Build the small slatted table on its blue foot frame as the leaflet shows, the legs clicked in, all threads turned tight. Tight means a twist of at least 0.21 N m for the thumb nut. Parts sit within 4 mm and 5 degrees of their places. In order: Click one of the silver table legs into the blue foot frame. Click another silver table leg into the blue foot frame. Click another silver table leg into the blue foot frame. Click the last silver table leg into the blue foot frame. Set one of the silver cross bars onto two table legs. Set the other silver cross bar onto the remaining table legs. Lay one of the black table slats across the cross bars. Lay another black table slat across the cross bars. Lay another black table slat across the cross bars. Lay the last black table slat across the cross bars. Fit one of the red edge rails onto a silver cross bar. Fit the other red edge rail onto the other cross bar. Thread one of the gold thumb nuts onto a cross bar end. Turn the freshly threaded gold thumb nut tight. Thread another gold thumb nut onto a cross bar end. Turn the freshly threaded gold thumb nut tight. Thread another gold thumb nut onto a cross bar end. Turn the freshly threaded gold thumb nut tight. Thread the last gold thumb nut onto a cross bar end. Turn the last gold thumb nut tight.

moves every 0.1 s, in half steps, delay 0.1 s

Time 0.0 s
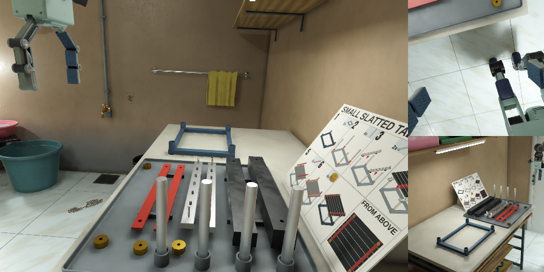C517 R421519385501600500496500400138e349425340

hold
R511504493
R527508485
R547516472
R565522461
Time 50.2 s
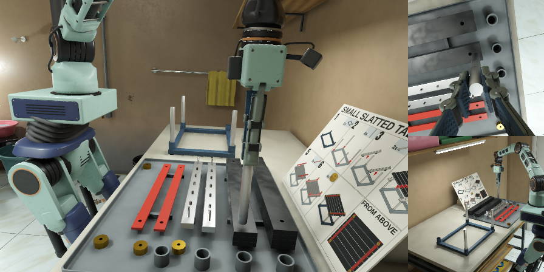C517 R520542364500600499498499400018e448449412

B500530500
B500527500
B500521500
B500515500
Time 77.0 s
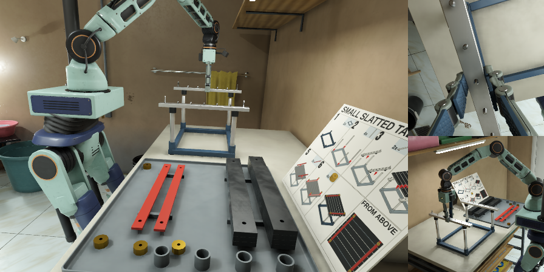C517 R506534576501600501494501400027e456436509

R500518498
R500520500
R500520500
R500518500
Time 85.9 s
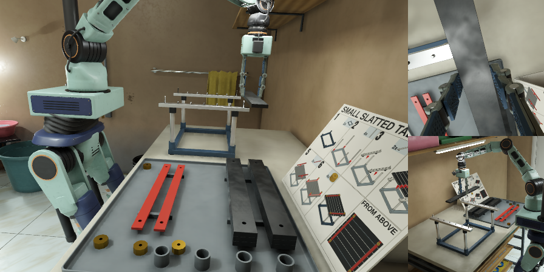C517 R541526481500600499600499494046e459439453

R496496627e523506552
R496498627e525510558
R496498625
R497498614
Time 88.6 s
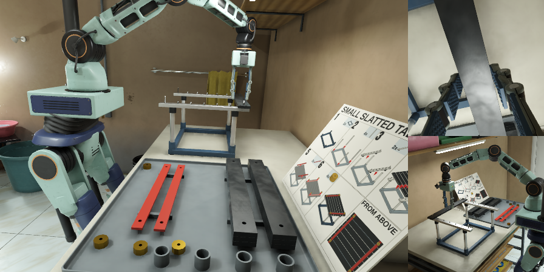C517 R540536530501600500600499494047e471447480

hold
hold
hold
hold
R500482498
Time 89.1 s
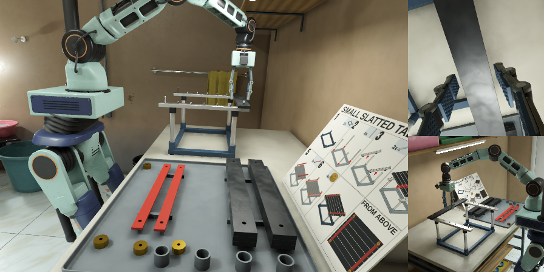C517 R540536530502600500600498494058e471447480

R501466487
R501468454e489486466
R503482419e487486446
R504490398
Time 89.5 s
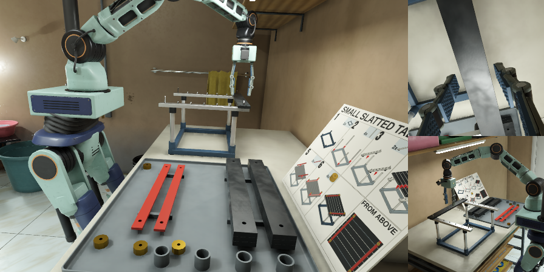C517 R540530521502600499600498494058e468444474

R503492394
R502494392500500502500
R504496390
R504498390
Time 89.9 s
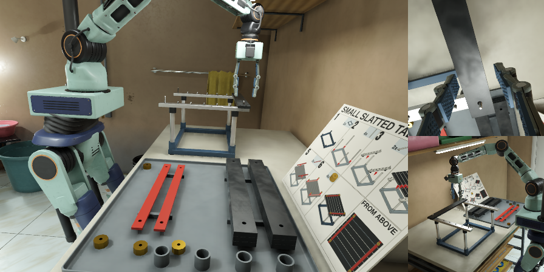C517 R541529497501600500600499494058e463440461

R502502392
R502508390
R502516392e487510448
R505526394
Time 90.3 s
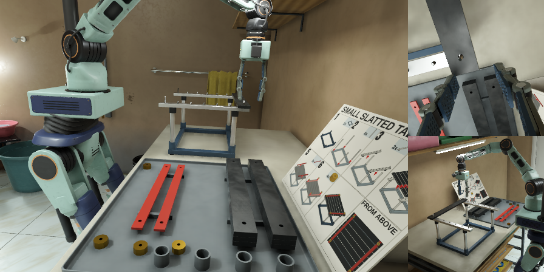C517 R541530477501600500600499494058e460440453

R503534396
R504540398
R502542399
R502544401
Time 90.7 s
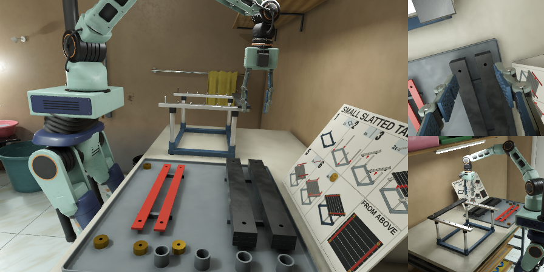C517 R542539451500600500600499494058e458446441

R502544401
R502544401
R504544398e500546459
R504544400e503550460
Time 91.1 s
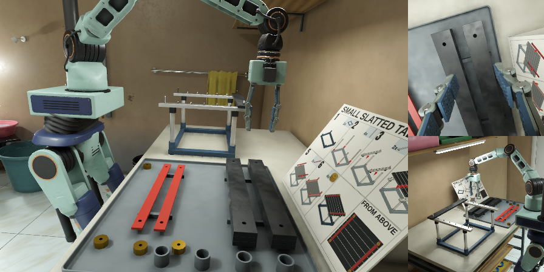C517 R542548430500600500600500494058e458454432

R503544403
R503540413
R501536421
R501524444
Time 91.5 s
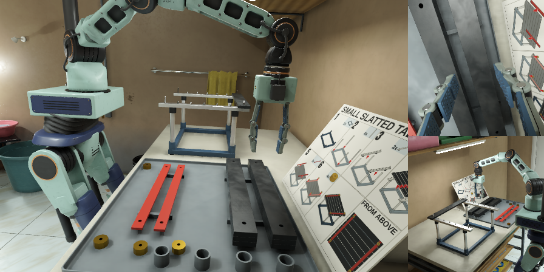C517 R543557410500600500600500494058e459465426

R502514465
R502508481
R502504491
hold
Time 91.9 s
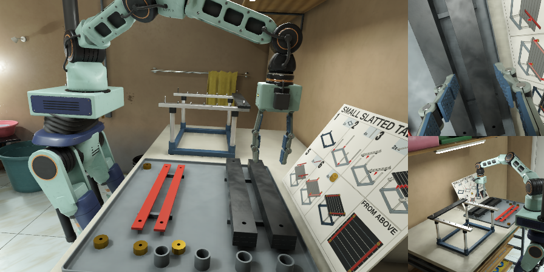C517 R543559405500600500600500494058e460468425

R500500500
hold
hold
R500518500
R500538500
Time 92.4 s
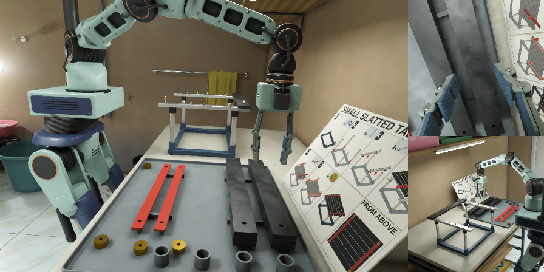C517 R543560405501600499600499494058e460469425

R500558500
R500564500
R498558500
R500544500
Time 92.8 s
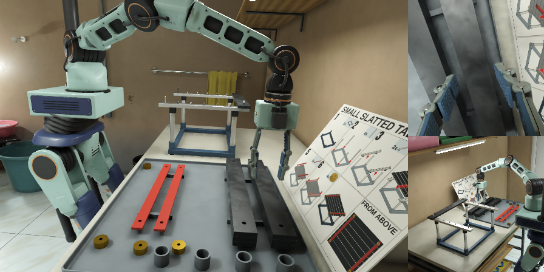C517 R543573405500600500600500494058e462475424

R500530500
R500520500
hold
hold
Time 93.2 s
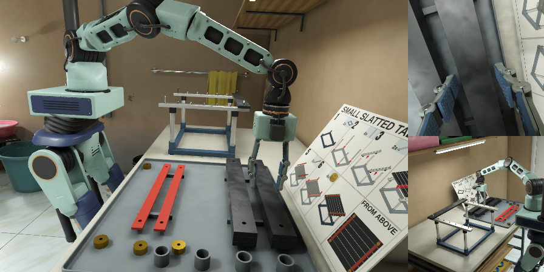C517 R543578405500600499600500494058e462477424

R500500500
R500500500500500500477
hold
hold
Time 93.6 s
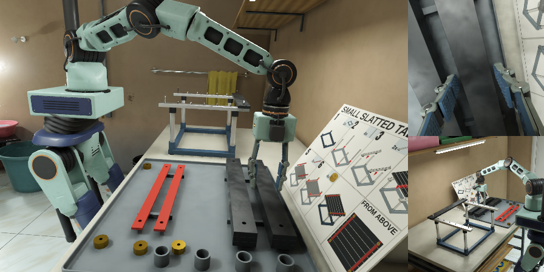C517 R543578405501600499600499494047e462477424

hold
hold
hold
R500480502
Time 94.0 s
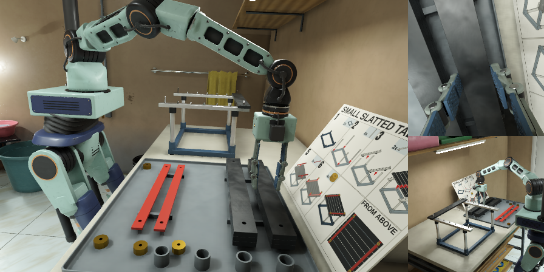C517 R543578405500600499600500494046e462477424

R499454504e493476498
R497426513e488456501
R495410522e485444506
R495398530e483438513
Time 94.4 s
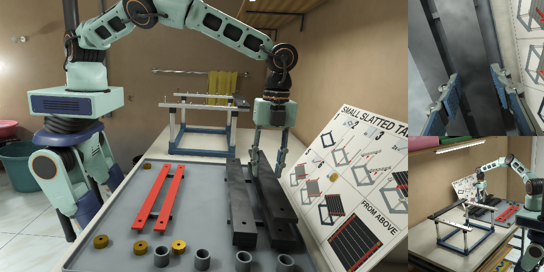C517 R542564407501600499600499494046e459468424

R493392531e481438515
R492394533
R493394537
R490398544
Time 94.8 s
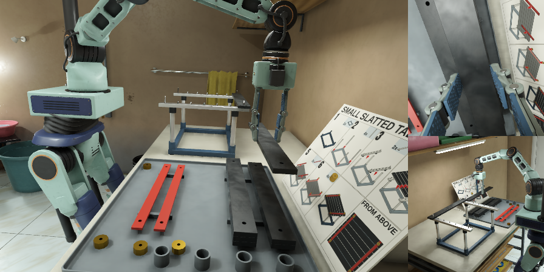C517 R540541415501600499600499494046e455454428

R489406554
R484438576
R479468598
R477490609e484460527
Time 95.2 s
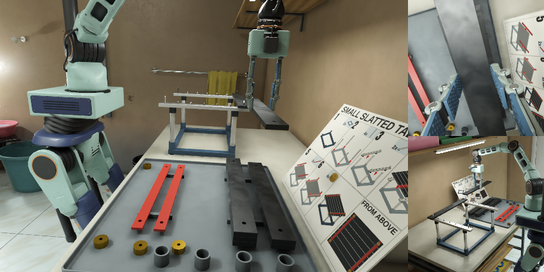C517 R537527431501600499600499494046e450442435

R475496609
R475498607502500501500
R476498611
R475500609
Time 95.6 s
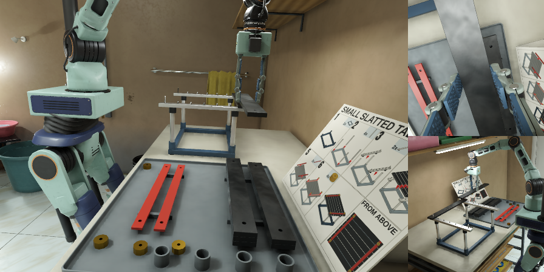C517 R532527455501600499600499494046e448435442

R475500609
R475498609e502484534
R475498609
R477500607
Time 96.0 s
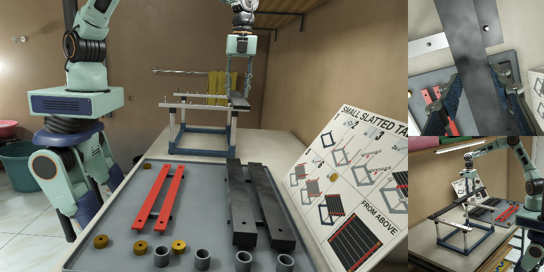C517 R527527476501600499600499494046e448431448

R477500609
R475500607
R475500609
R475502609
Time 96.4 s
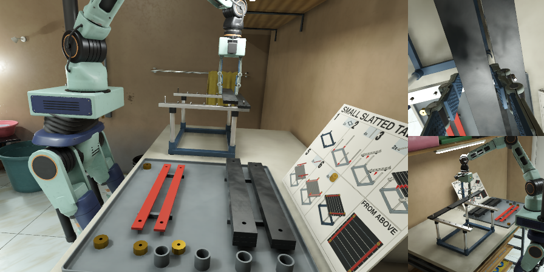C517 R522527502501600499600499494046e450428461

R477506609e521506542
R478508604e523508542
R478510596e521510542
R482510577
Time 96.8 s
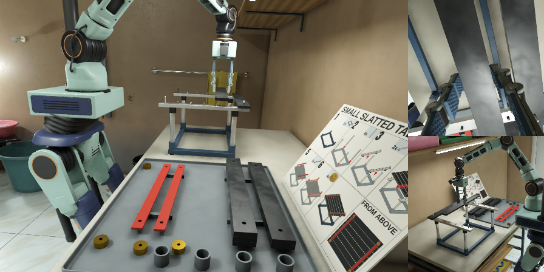C517 R517529525501600499600499494046e455430471

R488512552
R496510526
R500508508
R500504500
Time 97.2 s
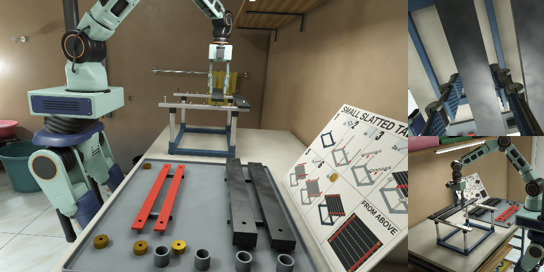C517 R516531532501600500600499494046e457431474

hold
hold
hold
R500504498
R498508499500500498500
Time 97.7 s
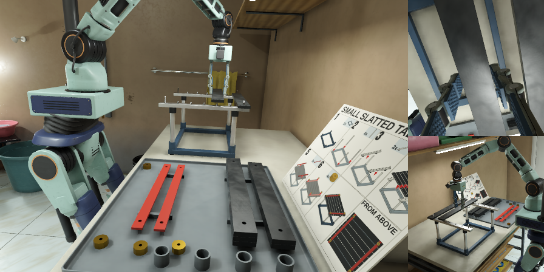C517 R516532532501600500600499494046e457431474

R498512500
R498514500
R498516500
R500514500
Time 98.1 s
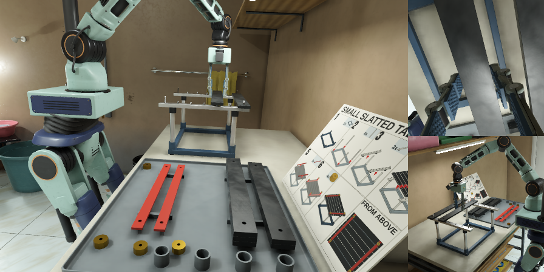C517 R515535532502600500600498494046e457432474

hold
hold
R500500500
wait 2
R500500500500500500512
hold
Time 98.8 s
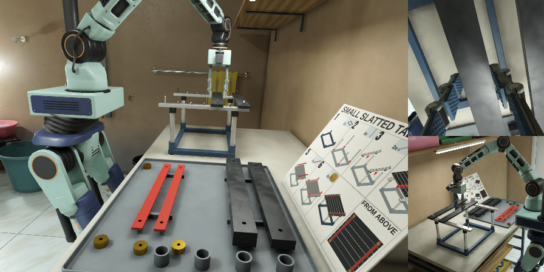C517 R515536532502600500600498494046e458432475

hold
hold
hold
hold
R500482498
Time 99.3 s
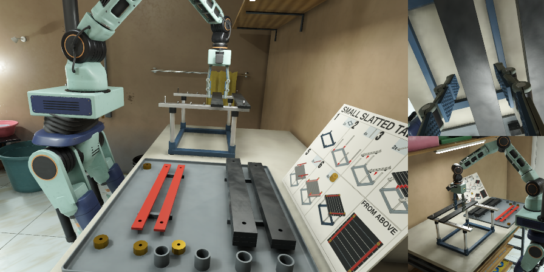C517 R515536532502600500600498494058e458432475

R501466487
R503470454
R507484418
R508492399
